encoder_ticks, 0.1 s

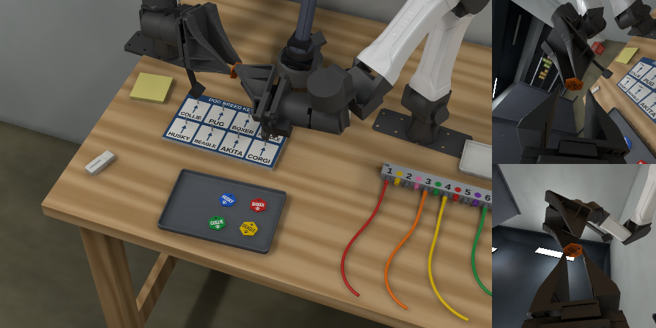R joints 30 -21 155 -65 45 5, 291 -23 252, 21 95 25, -95 26 -17, 29. L joints 24 -6 133 -23 28 98, 298 5 249, 6 -99 -11, -33 8 -94, 46. Camera 1197 435 1186, -58 -28 -76, -43 90 0
2391,1814,3808,1306,2555,2105,29,2324,1976,3559,1783,2368,3158,46

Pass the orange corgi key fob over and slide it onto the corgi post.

2391,1814,3808,1306,2555,2105,19,2332,1977,3559,1782,2375,3163,46
